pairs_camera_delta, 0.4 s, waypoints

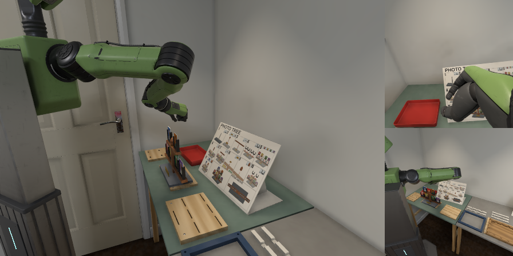R -65 -43 991, -3 55 84, 98 -13 12, 8, tips 15 31 124, 16 63 125, 7 44 74, -10 40 66. Base. Camera 558, -3 -96 -28

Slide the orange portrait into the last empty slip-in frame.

done
